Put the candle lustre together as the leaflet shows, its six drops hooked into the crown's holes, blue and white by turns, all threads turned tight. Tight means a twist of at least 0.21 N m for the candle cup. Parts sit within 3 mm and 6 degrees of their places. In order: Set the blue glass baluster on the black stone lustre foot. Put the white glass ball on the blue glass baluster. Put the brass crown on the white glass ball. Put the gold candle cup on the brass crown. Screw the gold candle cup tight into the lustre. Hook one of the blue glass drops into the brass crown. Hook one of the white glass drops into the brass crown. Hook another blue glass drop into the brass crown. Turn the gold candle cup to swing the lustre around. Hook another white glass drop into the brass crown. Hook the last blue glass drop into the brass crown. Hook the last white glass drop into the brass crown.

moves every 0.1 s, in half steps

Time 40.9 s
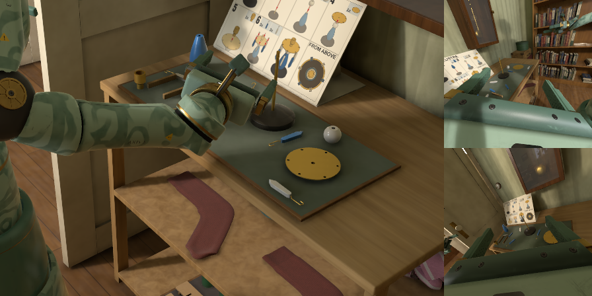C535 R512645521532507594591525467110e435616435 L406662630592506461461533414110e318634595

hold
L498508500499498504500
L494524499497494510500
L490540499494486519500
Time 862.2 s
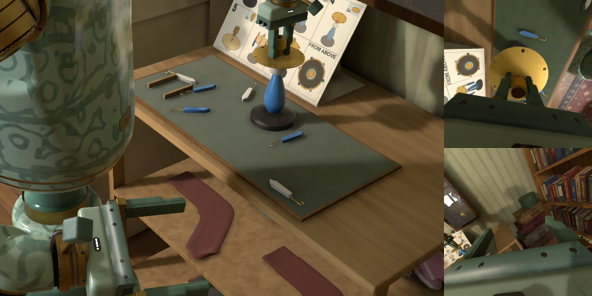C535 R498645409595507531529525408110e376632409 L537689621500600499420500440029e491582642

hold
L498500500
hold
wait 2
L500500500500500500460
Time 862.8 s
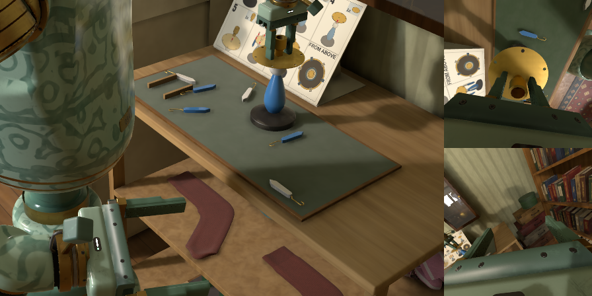C535 R498645409595507531529525408110e376632409 L537689621500600499420500440044e491582642

L500500500500500500460
L500500500500500500461
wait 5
L500502500
hold
hold
L498502500500500500515
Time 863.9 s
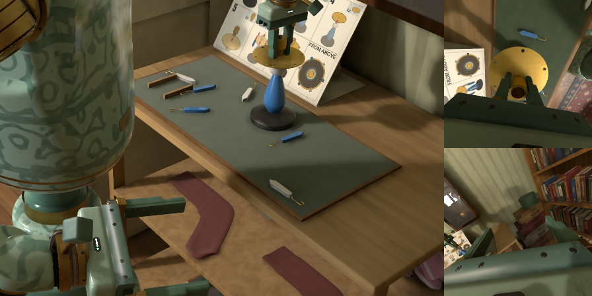C535 R498645409595507531529525408110e376632409 L537689621500600499420500440029e491582642

hold
L500500500
hold
L500500502500500500460
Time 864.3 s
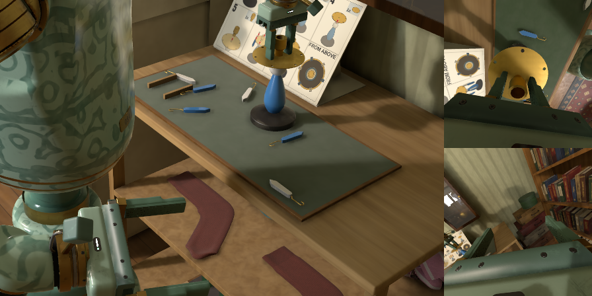C535 R498645409595507531529525408110e376632409 L537689621500600499420500440044e491582642

L500500502500500500460
L500500500500500500471
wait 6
L500502500
hold
hold
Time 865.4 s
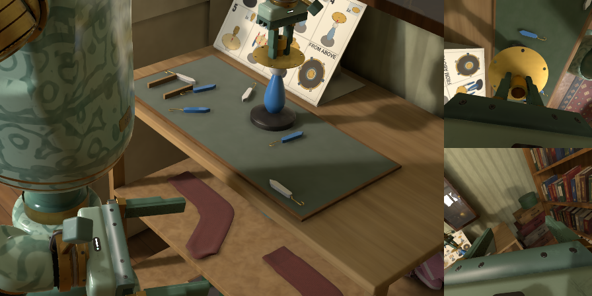C535 R498645409595507531529525408110e376632409 L537689622500600499420500440029e491582642

L500502500500500500515
hold
hold
hold
L500500500498500498460
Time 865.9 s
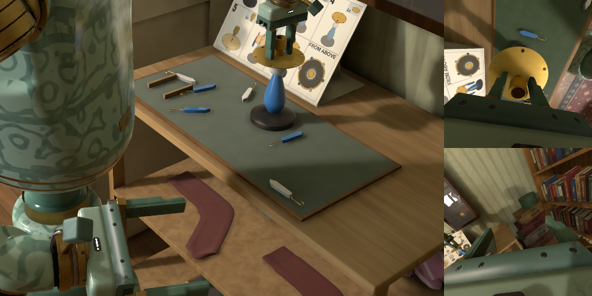C535 R498645409595507531529525408110e376632409 L537689621500600500420500440044e491582642

L500500500498500498460
L498500500500500500461
hold
hold
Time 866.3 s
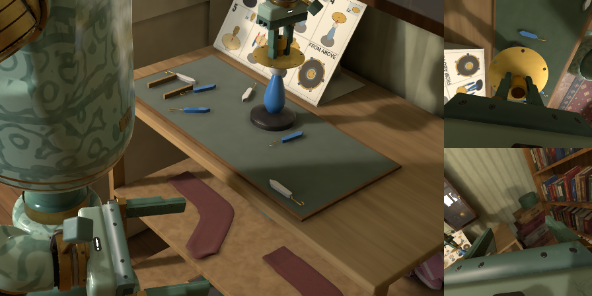C535 R498645409595507531529525408110e376632409 L537689621500600499420500440029e491582643

hold
hold
L500502500
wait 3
L498502502500500500515
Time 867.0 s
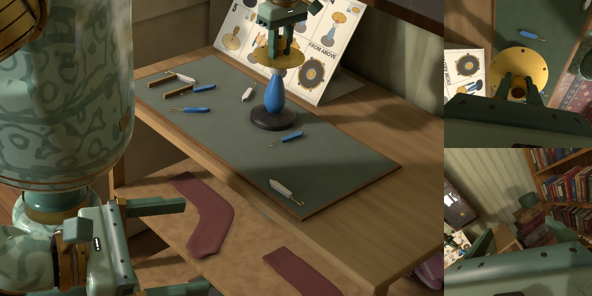C535 R498645409595507531529525408110e376632409 L537689621500600499420500440029e491582643

hold
hold
L500500500
L500500500500500500460
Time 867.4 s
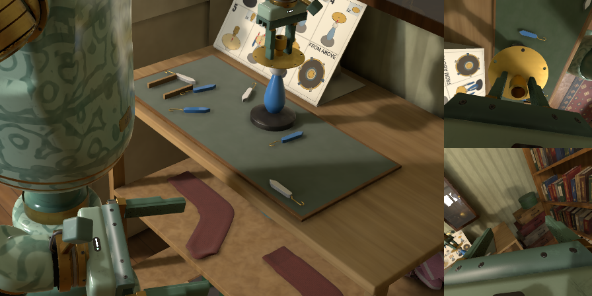C535 R498645409595507531529525408110e376632409 L537689622500600499420500440044e491582643

L500500500500500500460
L500500500500500500470
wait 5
L500502500
hold
hold
L500502500500500500515
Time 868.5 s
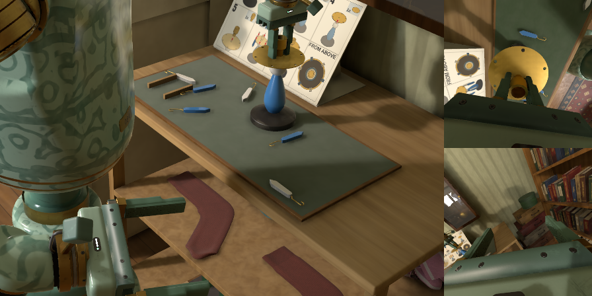C535 R498645409595507531529525408110e376632409 L537689622500600499420500440029e491582643

hold
hold
hold
L500500500500500500460
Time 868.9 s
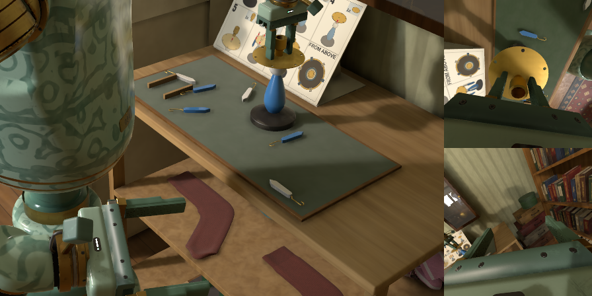C535 R498645409595507531529525408110e376632409 L537689622500600499420500440044e491582643

L500500500500500500460
L500500500500500500460
L500500500500500500490
L500500500500500500490
L500500500500500500490
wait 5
L500502500
hold
hold
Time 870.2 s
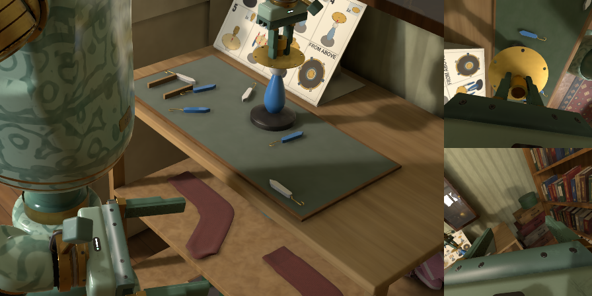C535 R498645409595507531529525408110e376632409 L537689622500600499420500440029e491582642

L500502500500500500515
hold
hold
hold
L500500500500500500460
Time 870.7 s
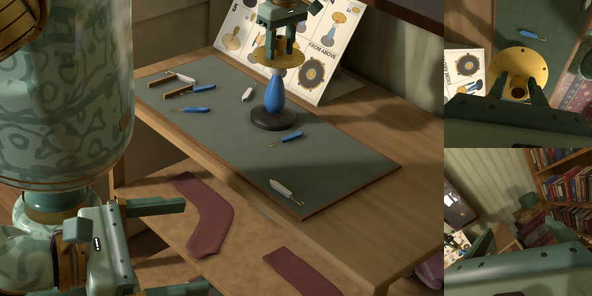C535 R498645409595507531529525408110e376632409 L537689621500600499420500440043e491582642

L500500500500500500460
L500500500500500500471
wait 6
L498502500
hold
hold
L500502500500500500515
hold
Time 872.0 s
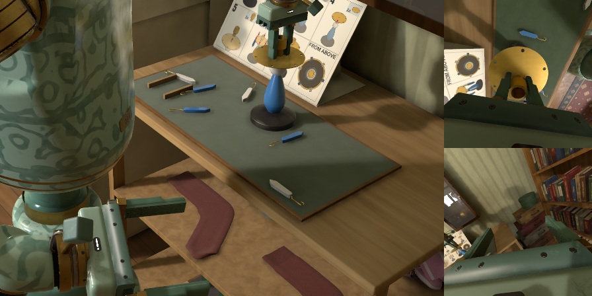C535 R498645409595507531529525408110e376632409 L537689621500600499420500440031e491582642

hold
hold
L498500502500500500460
L498500502500500500460
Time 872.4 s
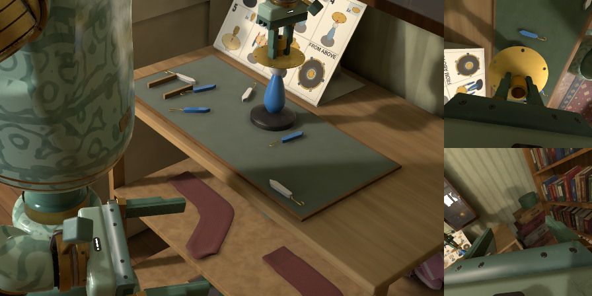C535 R498645409595507531529525408110e376632409 L537689622500600499420500440029e491582642

L500500500498500500471
hold
hold
L500500500500500500500
hold
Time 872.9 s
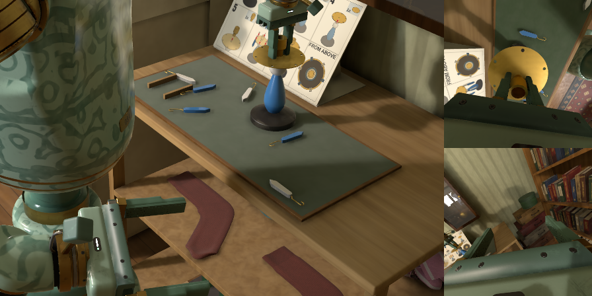C535 R498645409595507531529525408110e376632409 L537689622500600499420500440029e491582642

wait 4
L500502500
hold
hold
L500502500500500500515
hold
hold
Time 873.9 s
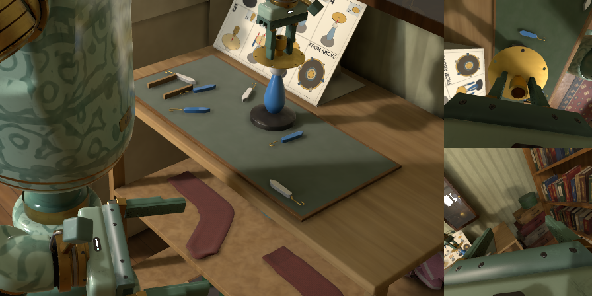C535 R498645409595507531529525408110e376632409 L537689621500600499420500440044e491582642

hold
L498500500500500500460
L498500500500500500460
L500500500500500500460
L500500500500500500490
L500500500500500500490
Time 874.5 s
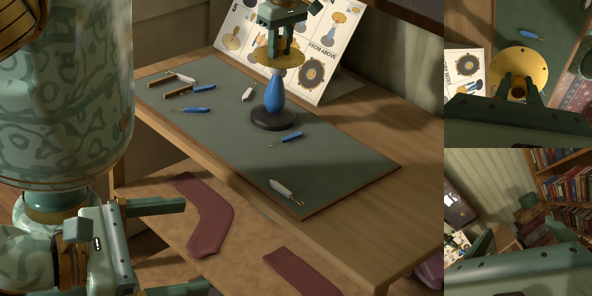C535 R498645409595507531529525408110e376632409 L537689622500600499420500440029e491582642

L500500500500500500490
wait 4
L500502500
hold
hold
L500502500500500500515
hold
hold
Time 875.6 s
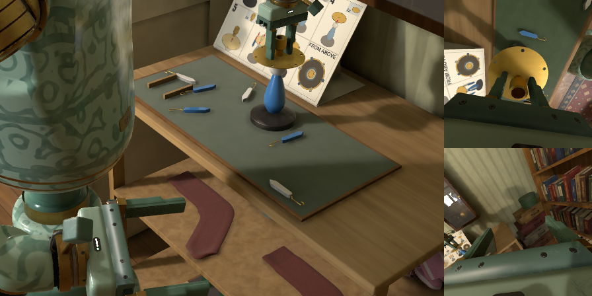C535 R498645409595507531529525408110e376632409 L537689621500600499420500440044e491582642

hold
L498500500498500500460
L498500500498500500460
L500500500500500500460
L500502500500500498490
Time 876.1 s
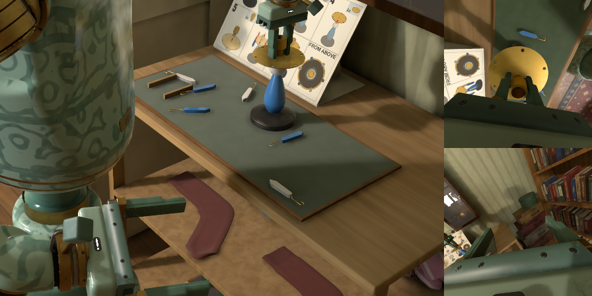C535 R498645409595507531529525408110e376632409 L537689621500600499420499440029e491582642

L500502500500500498490
L500502500500500500490
hold
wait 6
L500502500500500500515
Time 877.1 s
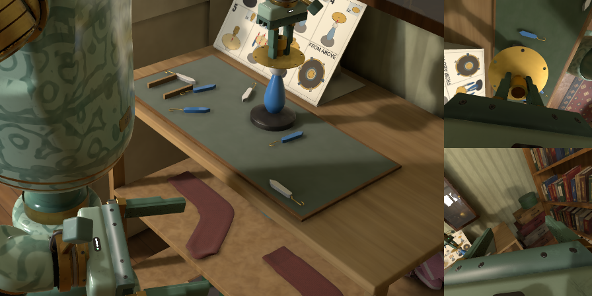C535 R498645409595507531529525408110e376632409 L537689621500600499420499440029e491582643

hold
hold
hold
L500500502500500500460
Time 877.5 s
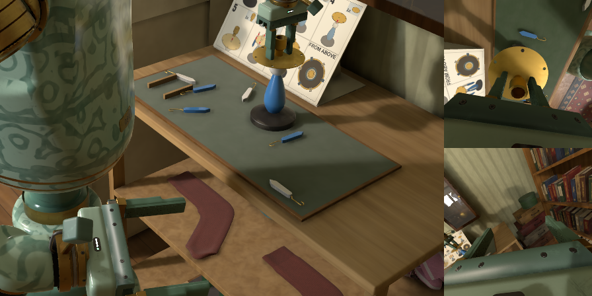C535 R498645409595507531529525408110e376632409 L537689621500600499420500440044e491582643

L500500502500500500460
L500500500500500500460
L500500500500500500490
L500500500500500500490
L500500500500500500490
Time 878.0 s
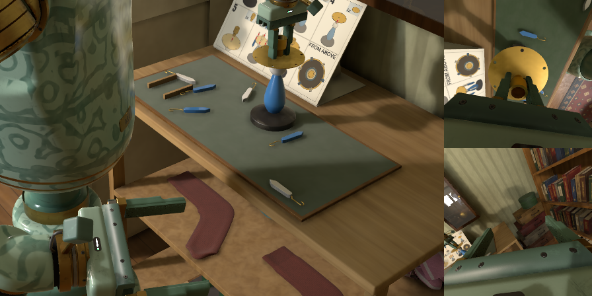C535 R498645409595507531529525408110e376632409 L537689621500600499420500440029e491582643

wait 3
L500502500
hold
hold
L500502500500500500515
hold
hold
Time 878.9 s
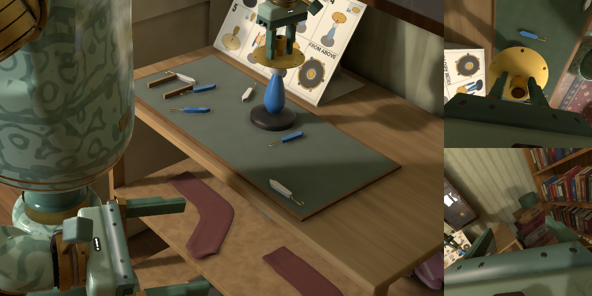C535 R498645409595507531529525408110e376632409 L537689621501600499420500440044e491582643

L498500500
L498500500500500500460
L498500500500500500460
L500500500500500500471
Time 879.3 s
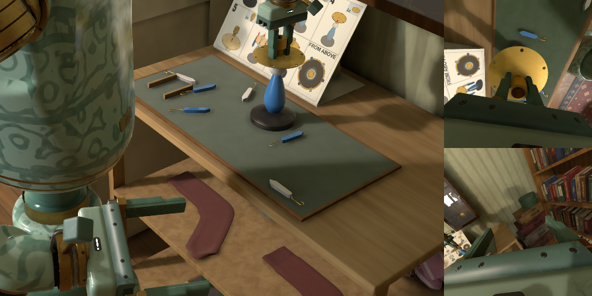C535 R498645409595507531529525408110e376632409 L537689621500600499420500440029e491582643

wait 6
L498502500
hold
hold
L500502500500500500515
hold
hold
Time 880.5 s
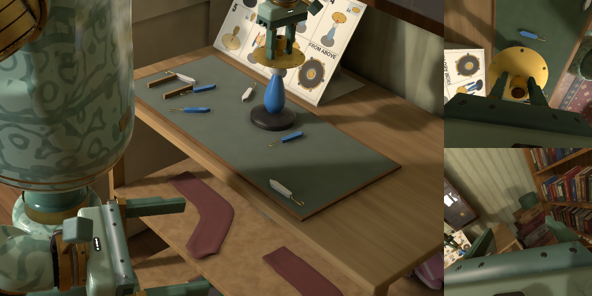C535 R498645409595507531529525408110e376632409 L537689621500600499420500440044e491582642

hold
L498500502500500500460
L498500502500500500460
L500500500500500500461
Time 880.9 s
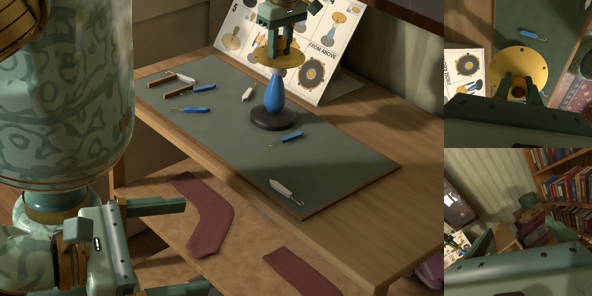C535 R498645409595507531529525408110e376632409 L537689622500600499420500440029e491582643

hold
hold
L500500500
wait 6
L500502500
hold
hold
L500502500500500500515
hold
L500500500
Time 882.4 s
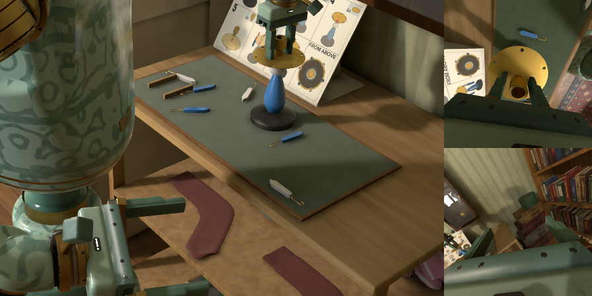C535 R498645409595507531529525408110e376632409 L537689622500600499420500440044e491582642

hold
L500500500500500500460
L500500500500500500460
L500500500500500500468
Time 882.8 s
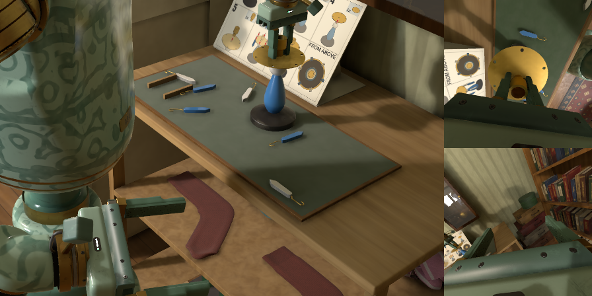C535 R498645409595507531529525408110e376632409 L537689622500600499420500440029e491582642

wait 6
L500502500
hold
hold
L500502500500500500515
hold
hold
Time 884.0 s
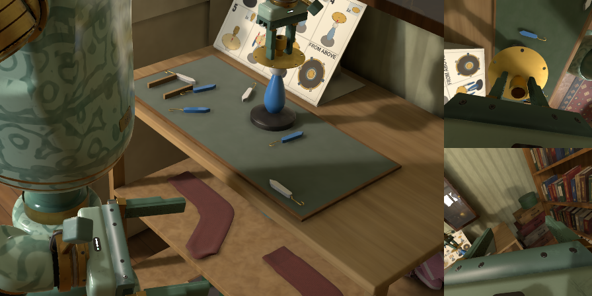C535 R498645409595507531529525408110e376632409 L537689621500600499420500440044e491582642

L498500500
L498500500500500500460
L500500500500500500460
L500500502500500500470
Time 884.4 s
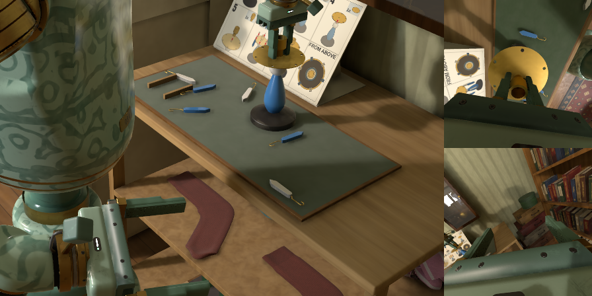C535 R498645409595507531529525408110e376632409 L537689622500600499420500440029e491582642

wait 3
L500502500
hold
hold
L500502500500500500515
hold
hold
L500500500
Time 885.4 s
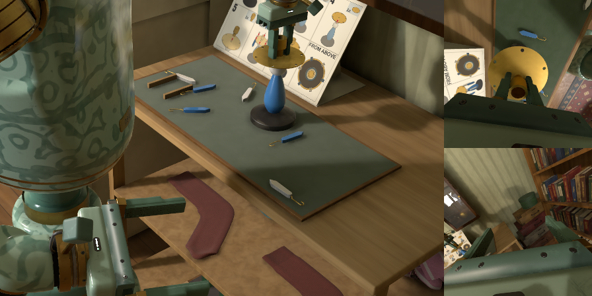C535 R498645409595507531529525408110e376632409 L537689622500600499420500440042e491582642

hold
hold
L498500500500500500460
L500500500500500500460
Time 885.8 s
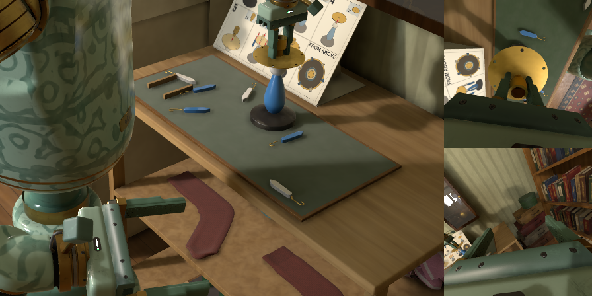C535 R498645409595507531529525408110e376632409 L537689622500600499420500440029e491582642

L500500500500500500470
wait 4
L500502500
hold
hold
L500502500500500500515
hold
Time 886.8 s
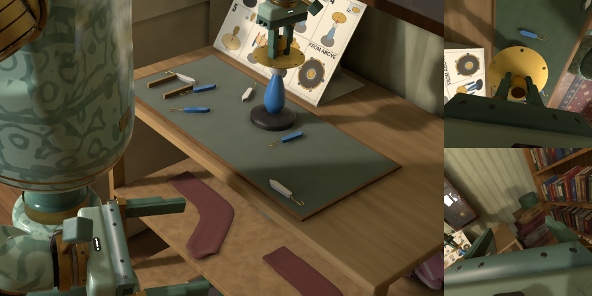C535 R498645409595507531529525408110e376632409 L537689622500600499420500440031e491582642

L500500500
hold
hold
L498500500500500498460
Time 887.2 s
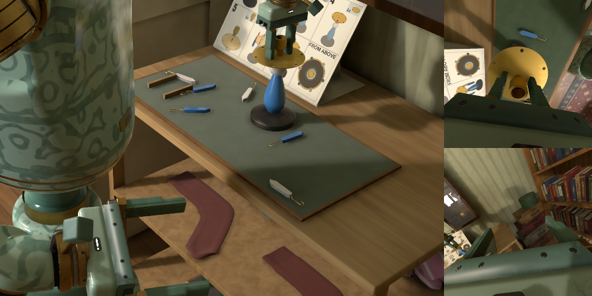C535 R498645409595507531529525408110e376632409 L537689621500600499420500440044e491582642

L500500500500500498460
L500500500500500500461
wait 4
L500502500
hold
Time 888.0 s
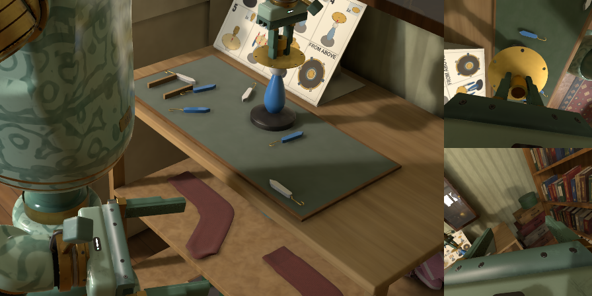C535 R498645409595507531529525408110e376632409 L537689621500600499420500440029e491582642

hold
hold
L498502500500500500515
hold
hold
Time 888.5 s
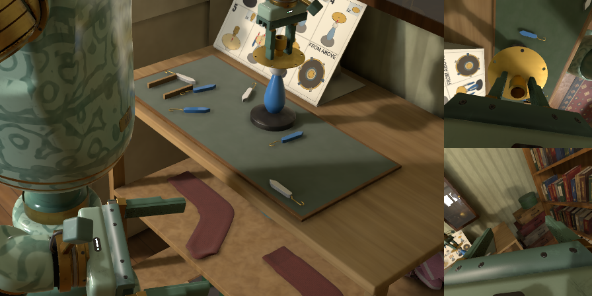C535 R498645409595507531529525408110e376632409 L537689621500600499420500440044e491582642

L500500502
L500500502500500500460
L500500500500500500460
L500500500500500500460
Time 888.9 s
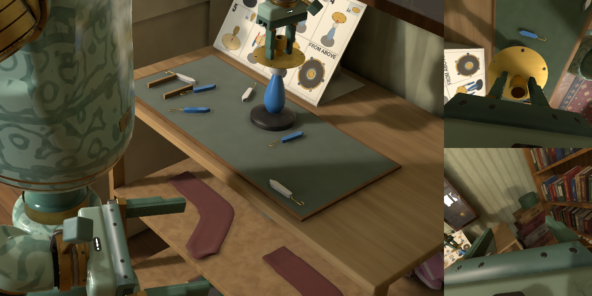C535 R498645409595507531529525408110e376632409 L537689622500600499420500440044e491582642

hold
L500500500500500500465
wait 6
L500502500
hold
hold
hold
L500502500500500500515
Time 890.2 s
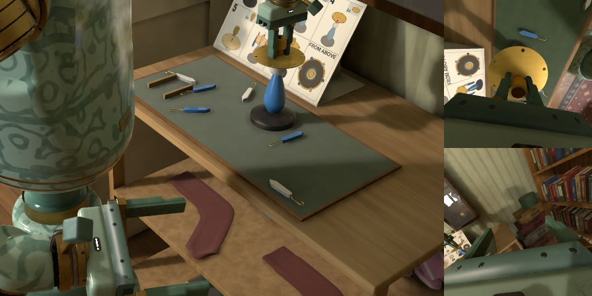C535 R498645409595507531529525408110e376632409 L537689622500600499420500440029e491582642

hold
L500500500
hold
L500500500500500500460
L500500500500500500460
